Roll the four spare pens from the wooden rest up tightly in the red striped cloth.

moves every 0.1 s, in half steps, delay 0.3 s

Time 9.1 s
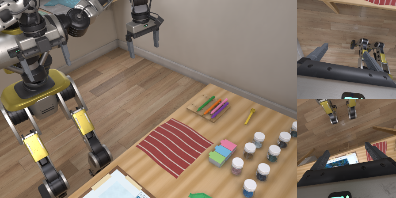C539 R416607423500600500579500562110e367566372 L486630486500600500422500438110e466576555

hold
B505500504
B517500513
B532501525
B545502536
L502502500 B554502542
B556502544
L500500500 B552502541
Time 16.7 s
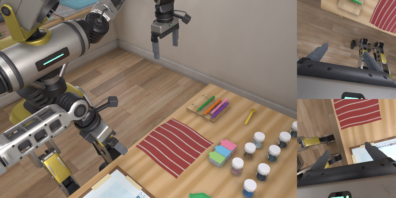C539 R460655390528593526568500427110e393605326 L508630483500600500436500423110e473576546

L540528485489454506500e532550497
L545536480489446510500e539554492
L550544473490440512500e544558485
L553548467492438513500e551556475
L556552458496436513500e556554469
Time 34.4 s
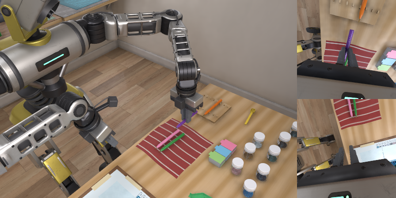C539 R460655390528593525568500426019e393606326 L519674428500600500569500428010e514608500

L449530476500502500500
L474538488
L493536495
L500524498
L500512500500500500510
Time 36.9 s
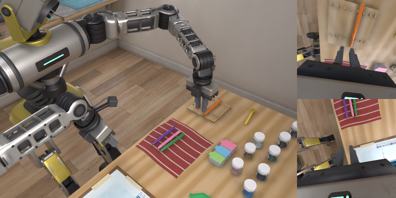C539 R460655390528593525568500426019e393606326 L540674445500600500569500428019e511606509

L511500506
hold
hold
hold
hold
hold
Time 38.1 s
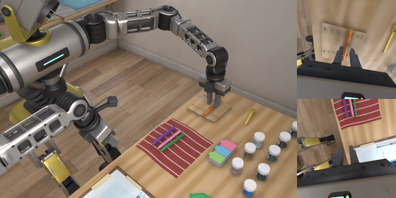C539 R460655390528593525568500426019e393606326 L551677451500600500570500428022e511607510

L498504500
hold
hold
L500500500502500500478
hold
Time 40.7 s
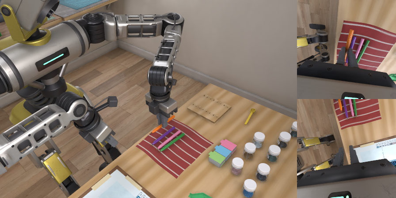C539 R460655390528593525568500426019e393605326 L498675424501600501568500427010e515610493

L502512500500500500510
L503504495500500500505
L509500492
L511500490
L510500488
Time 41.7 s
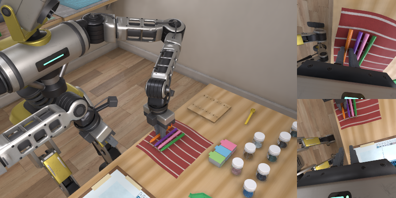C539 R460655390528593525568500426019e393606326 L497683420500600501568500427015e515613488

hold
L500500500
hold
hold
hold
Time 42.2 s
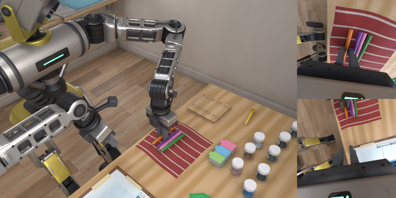C539 R460655390528593525568500426019e393606326 L499683418500600501568500427015e515613486

hold
hold
hold
L498482502
R503502504 L499464506496500503500
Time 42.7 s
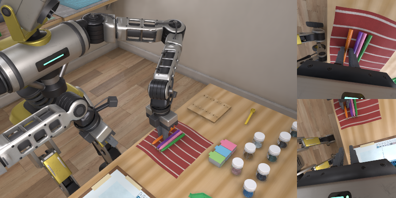C539 R460655390528593525568500426019e393606326 L499683418500600501568500427015e515613487

R515512516 L506466521488500512500
R528524534 L511480541481500521500
R543536550e563510528 L513492553476500524500
R550542557e573514539 L511500555474500525503
R554544560e572526545 L510502551478502524500
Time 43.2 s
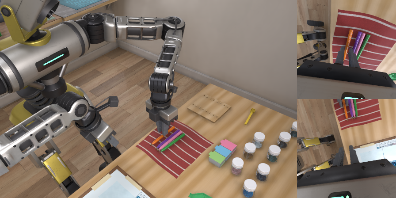C539 R461656392528593525568500426019e395606327 L500677420497600497568500427015e515611492

R555546562500500500500 L509500543481500521500
R555546562 L506500525488500514500
R552544560
R545538551
R535528539
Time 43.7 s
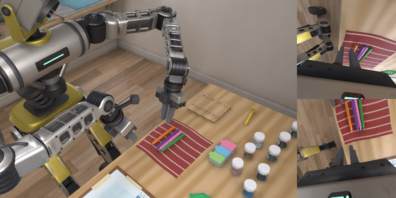C539 R475667406527593525568500426019e413612337 L503676433475594477568500427018e508609516

R520516521
hold
hold
hold
R499510494 L504510501
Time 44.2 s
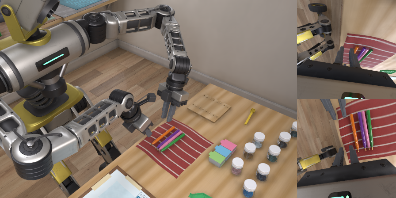C539 R485676418527593525568500426019e425618349 L503676435473593475568500426018e507609518

R498520490 L509520503
R498524490 L508524501
R501520494 L504520499498500500503
R502516498 L502518502
R500514500 L500514502
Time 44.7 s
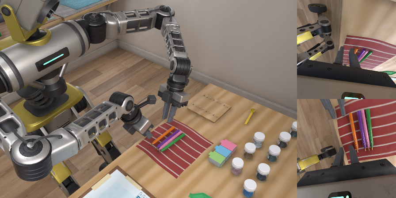C539 R485678417528593525568500426019e424619348 L504678435473593475568500426018e507610517

L500508500
L500506500500500500497
R500504500 L500506500500500500496
R500504500500500500497 L498506500502500500497
hold
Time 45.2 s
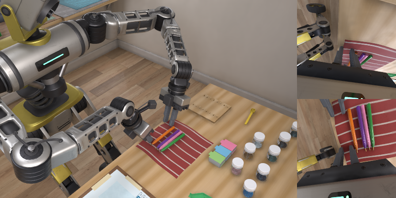C539 R485682416528593525568500426019e423621348 L505682435473593474568500426021e507611517

R500504500
hold
R502504500498500502495 L500506498500500502496
hold
R504504499500500500497 L500506498500500500497
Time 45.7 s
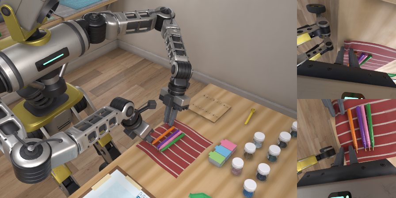C539 R485682416528592526568500426016e423621348 L505682435473593475568499426015e507611517

R504504499 L499506496
R506504499500500500495 L499506496500500500495
R506504499 L499506494
R506504499
L499506496
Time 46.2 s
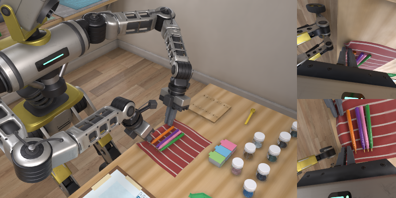C539 R486682416528593525568500426006e423621349 L505682434473593474568499426007e508611516

hold
hold
hold
hold
R509490492 L505492493
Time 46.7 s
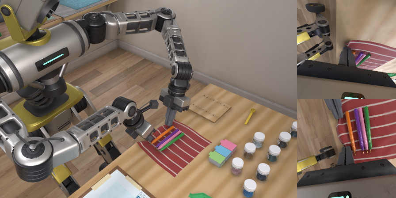C539 R487682416528593526568500426002e424621349 L505682433473593474568499426002e508611516

R516476485 L512476486
R519468481 L517464479
R521468478 L521464478
R522476476 L524474476
R524484474 L528484471
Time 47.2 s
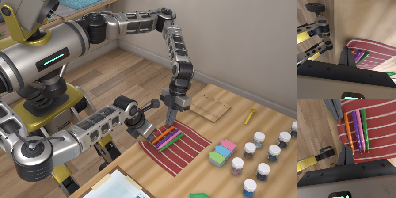C539 R488680415527593525568500426002e424619349 L506680432473593474568500426002e508611514

R524498474 L530500471e515498465
R524508476 L526510471
R521514480 L521516478
R515516483 L515518483
R510514488 L511516490
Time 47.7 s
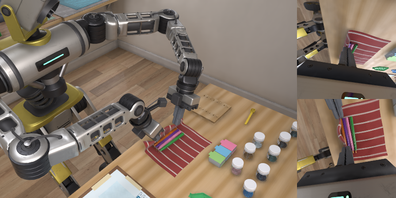C539 R494675408528593525568500426002e424616348 L512674425472593475568500426002e511610508

R507508493500500500513 L507510493500500500513
hold
R500502500
hold
hold
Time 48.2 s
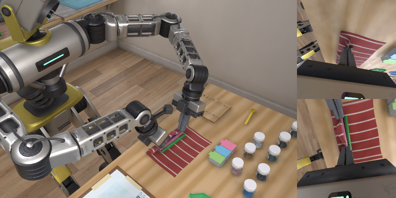C539 R498678404527593526568500427012e424618349 L516678420473593475568500426012e513612503

hold
R512500488 L511500490
R524498476 L522498476
R535492464 L534492462
R542484457500500500503 L543484454500500500503
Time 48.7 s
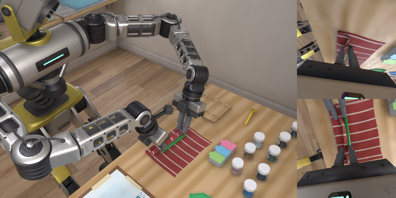C539 R498678404527593526568500427015e424618349 L517678420472593475568500426015e513612502

R550486447 L550486449
R554490445 L552492447
R545498452 L543500454
R533502466 L533502466
R517504483 L517502483
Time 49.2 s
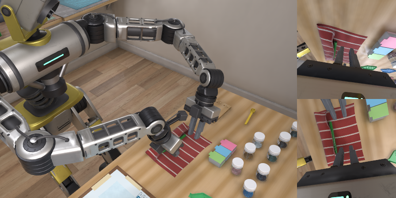C539 R509676392527593526568501426018e427617351 L527675409472593475568500426018e515613490

hold
hold
R500500500
R500502498 L500504500
R496512499 L501512504
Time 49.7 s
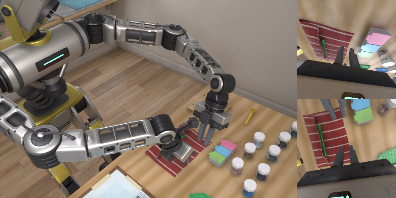C539 R515676386527593526568501427018e430617355 L533676403472593475568500426018e515614480

R494522499 L501522508
R494526499 L502524510500498500500
R496522499498500500503 L501522508500498500503
R498518498 L501518504
R500514498 L500516500
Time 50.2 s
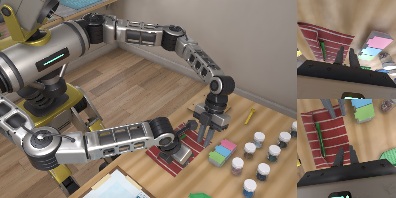C539 R514679386527593526568500426018e430618355 L533679404472593475568500426018e515615480

R500510500 Le501496496
R500504500500500500497 L498506500500500500497
R500504500500500500496
R500504500500500500505 L500506500500500500495
L498506500
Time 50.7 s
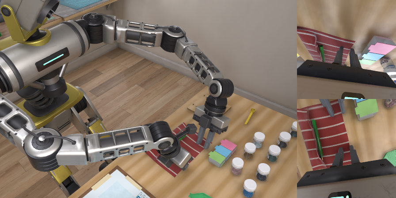C539 R514682386527593525568500426021e429620355 L533682404473593474568500427021e515616481

R500504502
hold
R498504502500500500495 L498506500502500500495
hold
R500504502500500500497 L496506501500500500497
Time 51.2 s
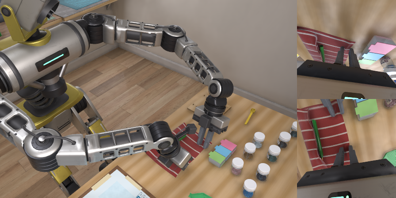C539 R514682386528593525568499426016e429620355 L533682404473593474568499427016e515616481

R501504504 L494506501
R501504506500500502495 L494506501502500502495
R499504506 L494506501
R499504506 L494506501
L494506501500502500500
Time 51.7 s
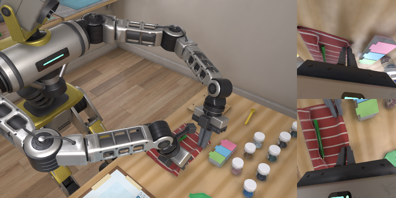C539 R514682386528593525568499426002e429620355 L532682404473593474568499427002e515616481

R501504504
hold
R501504504502500500500
hold
hold
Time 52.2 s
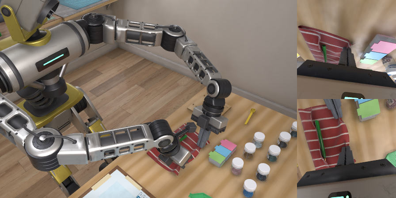C539 R514682387527593525568499426002e429620356 L532682404473593474568499427002e515616481

R489488510 L489490510
R481472519 L481474519
R478460524 L476460524
R474460527 L474458525
R469470531 L470470529
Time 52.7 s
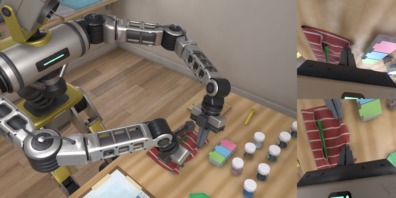C539 R512680389528593525568500426002e429620355 L530681406473593475568500427002e515615483

R465482536 L465482536
R462494541 L462492539
R460498541 L462498539
R460504541 L462504539
R462508539 L462508539
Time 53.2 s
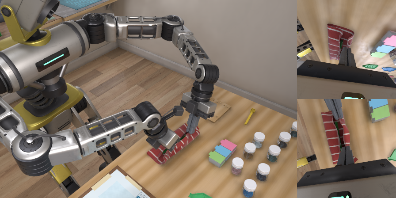C539 R504673397528593525568500426002e426616349 L522673414473593474568499427002e515611494

R464514538 L464514538
R467520536 L469520533e488494536
R473522531 L472522529
R476520524 L477520522
R484514515 L484514515
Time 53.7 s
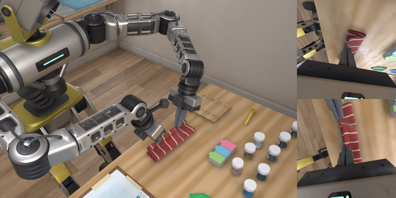C539 R494675408528593525568500426002e424616348 L512675424473593474568499427002e512611507

R493508507500500500513 L493506509500500500513
L498502502
R498500502
hold
hold
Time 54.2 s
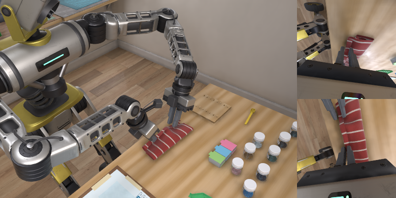C539 R490678413528593525568500426015e424619348 L508678429473593474568499427015e510610512

hold
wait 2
R494478491e496478488 L495486495505500495500
R486458478e488470478 L488474486511500490505
R472450456 L478480475517500483500
R459454436 L470498466522500476506
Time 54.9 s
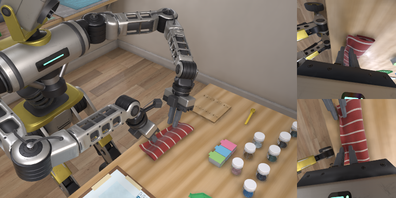C539 R490678413528593525568500426015e424619348 L508678429473593474568500427015e510611512

R452456427 L467504461526500473500
R452456427 L470506462524500474500
R452456427 L477516473519500481500
R452456429500500502503 L487526482512500488500
R457462436 L503524483
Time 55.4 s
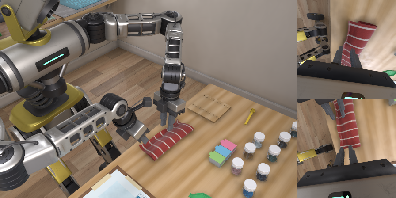C539 R481666400528593525568499426015e413611337 L502675422490599490568500427024e514609498

R465468447 L517516479
R479482469 L529508469500500500500
L535504464
R502500500 L538504461e500498465
R502500500 L538504461e500496464
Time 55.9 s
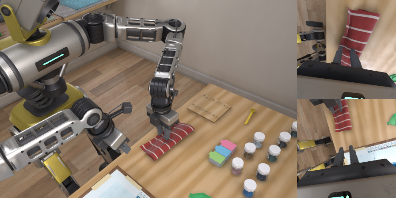C539 R469656383528593525567500426018e395605327 L501680416500600500568500427024e515612485

L540504461
L540504459
L540506461
L538504461
L536504462
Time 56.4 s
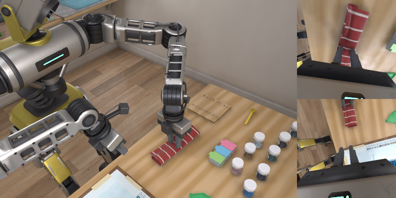C539 R468655382527593525568500426018e394605327 L510680405500600500568500427024e515611476

L533506466
L521506480
L507504493
hold
hold
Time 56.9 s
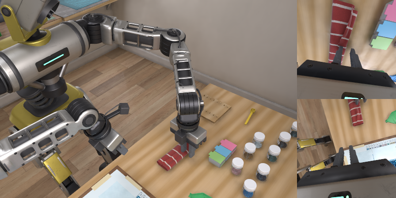C539 R468655382527593525567500426018e394605327 L520680395500600501568500427024e513612465

hold
hold
L495486507
L486470516498500500487
R500500500 L465474536e511480545
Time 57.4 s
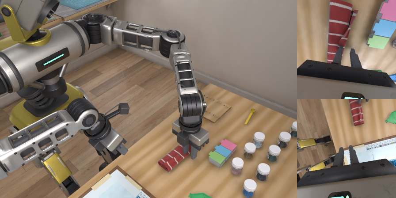C539 R468655382527593525568500426018e394605327 L521680394500600500568500427024e513612464

L446492555500500500500
L452512551
L472524529
L495524505
L510518488
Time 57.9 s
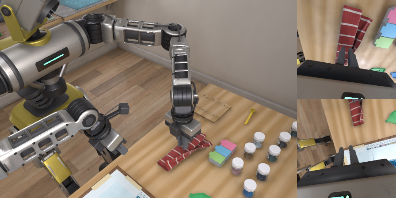C539 R468655382527593525568500426018e394605327 L514676401501600500568499427011e515609472

L524510476
L531504467
L535506464
L536506462
L538504461
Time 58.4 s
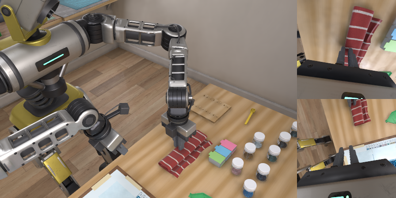C539 R468655382527593525567500426018e394605327 L514680402501600500568499427011e515612473

L536504462
L535504464
L531504469
L519504481e492496475
hold
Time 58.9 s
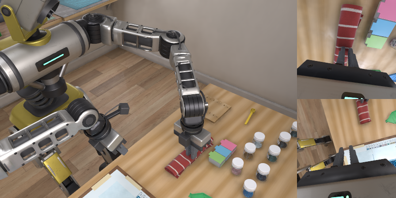C539 R468655382527593525567500426018e394605327 L523680392500600500568500427011e512613462

hold
hold
L500482500
L502460502
L506440509498500502500
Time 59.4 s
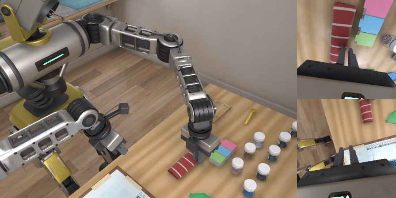C539 R468655382527593525568500426018e394605327 L527680387500600500568500427011e510612456

L508438525497500505500
L517450554491500508500
L526466583488500512503e522484598
L532474596486500514500
L532474598486500516500
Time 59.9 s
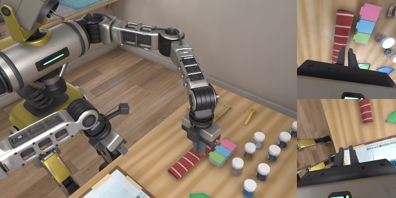C539 R468655381527593525568500426018e394605327 L528669390499600499568500427011e512608460

L530476598486500516500
L532476598486500516500
L532476598486500516500
L532476596486500514504
L528478587488500512500
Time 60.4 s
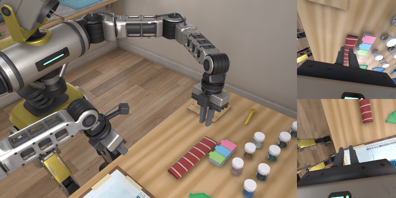C539 R468655382527593525568500426018e394605327 L536661414486598486568500427014e516606488

L522484569490500512500
L512492539
hold
hold
hold
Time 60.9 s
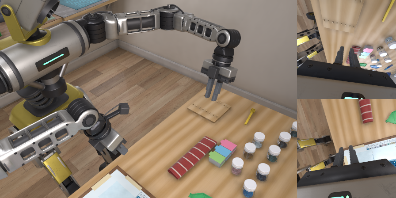C539 R468655382527593525568500426018e394605327 L545655437474593475568499427018e512605506

L500500500
hold
hold
hold
hold
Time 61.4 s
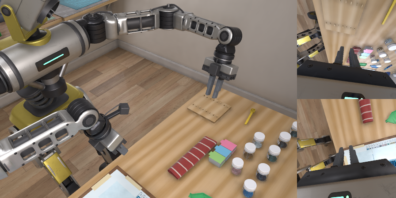C539 R468655382527593525567500426018e394605327 L545655439473593475568500427018e512605507

hold
hold
hold
hold
hold
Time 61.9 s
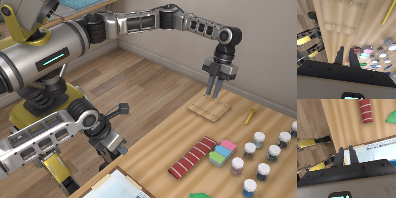C539 R468655382527593525568500426018e394605327 L545655439473593475568500427018e512605507

done
